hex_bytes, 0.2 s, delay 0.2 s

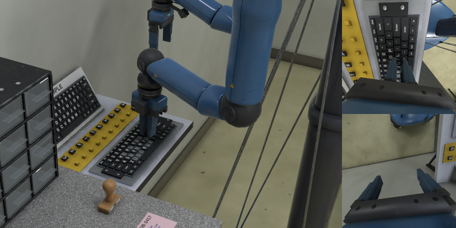R 5 806 1782, 0 100 0, -42 0 -91, 94. L -21 911 1397, -1 100 0, 80 1 -59, 16. Base. Camera 952, 3 52 85, 100 -5 0

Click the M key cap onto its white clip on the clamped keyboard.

8008008008008008000007EB81F80A8038037B3DAA800800800
